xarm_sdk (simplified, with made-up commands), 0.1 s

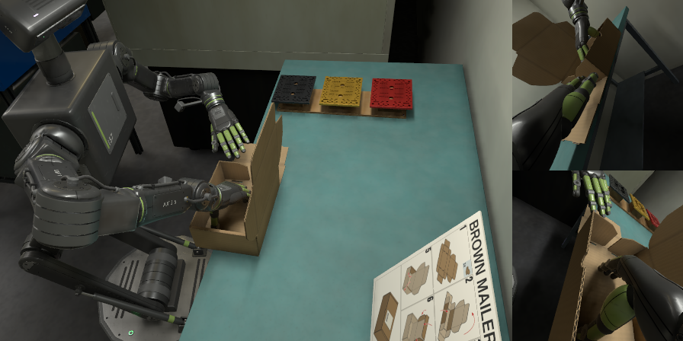R 383 -149 865, 2 2 -100, 46 89 3, 96, tips 15 -11 122, 21 106 124, 4 107 125, -13 107 122, -28 105 102. L 362 115 851, 28 -26 -92, -28 90 -34, 29, tips 55 -104 74, 26 -143 97, 4 -154 102, -17 -144 97, -39 -120 88. Base. Camera 579 -837 1690, -11 71 -69, 99 5 -11
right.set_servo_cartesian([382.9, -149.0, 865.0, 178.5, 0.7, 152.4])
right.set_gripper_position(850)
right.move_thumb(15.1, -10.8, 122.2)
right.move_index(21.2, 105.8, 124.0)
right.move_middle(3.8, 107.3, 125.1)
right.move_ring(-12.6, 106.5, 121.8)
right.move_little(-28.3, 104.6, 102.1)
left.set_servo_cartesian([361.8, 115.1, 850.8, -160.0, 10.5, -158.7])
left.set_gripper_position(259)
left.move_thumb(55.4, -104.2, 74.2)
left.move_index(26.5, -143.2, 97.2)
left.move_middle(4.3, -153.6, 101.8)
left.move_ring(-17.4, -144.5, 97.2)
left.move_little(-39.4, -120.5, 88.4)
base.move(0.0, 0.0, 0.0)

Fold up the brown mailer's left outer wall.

right.set_servo_cartesian([379.8, -152.6, 854.7, 179.7, -0.1, 152.1])
right.set_gripper_position(773)
right.move_thumb(19.8, -8.4, 123.0)
right.move_index(21.3, 105.7, 124.0)
right.move_middle(4.8, 102.5, 127.1)
right.move_ring(-12.5, 107.4, 121.1)
right.move_little(-27.7, 104.7, 102.2)
left.set_servo_cartesian([328.4, 118.9, 828.5, -152.3, 15.4, -150.9])
left.set_gripper_position(262)
left.move_thumb(55.4, -104.5, 74.4)
left.move_index(26.5, -143.3, 97.1)
left.move_middle(4.7, -154.2, 101.3)
left.move_little(-40.2, -123.0, 84.8)
base.move(0.0, -0.1, 0.0)
